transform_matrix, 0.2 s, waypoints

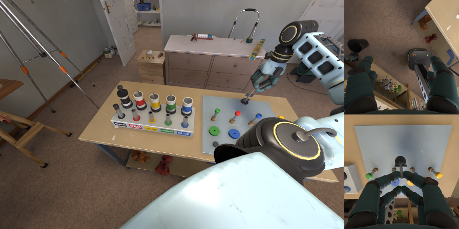R 233 -639 239, -1 -1 -100, -71 -71 1, 2, tips 18 -9 129, 19 9 130, -19 5 130, -19 -5 130. L 442 360 323, 0 0 -100, 0 -100 0, 112, tips 19 66 131, 19 -66 131, -19 -66 131, -19 66 131. Base. Head -35 52. Camera 113 -45 592, 50 -36 -79, -58 -81 0
right matrix: 0.708 -0.706 -0.008 0.233 -0.706 -0.708 -0.009 -0.639 0.001 0.012 -1.000 0.239; gripper: 0.002; thumb: 0.018 -0.009 0.129; index: 0.019 0.009 0.130; middle: -0.019 0.005 0.130; ring: -0.019 -0.005 0.130
left matrix: 1.000 0.000 -0.002 0.442 0.000 -1.000 0.001 0.360 -0.002 -0.001 -1.000 0.323; gripper: 0.112; thumb: 0.019 0.066 0.131; index: 0.019 -0.066 0.131; middle: -0.019 -0.066 0.131; ring: -0.019 0.066 0.131
base: 0.000 0.000 0.000
head: -0.619 0.906

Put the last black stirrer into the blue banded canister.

right matrix: 0.708 -0.706 -0.006 0.274 -0.706 -0.708 0.004 -0.582 -0.007 0.001 -1.000 0.260; gripper: 0.000; thumb: 0.018 0.005 0.122; index: 0.019 -0.014 0.117; middle: -0.019 -0.017 0.116; ring: -0.019 0.016 0.117
left matrix: 1.000 0.000 -0.001 0.442 0.000 -1.000 -0.001 0.360 -0.001 0.001 -1.000 0.323
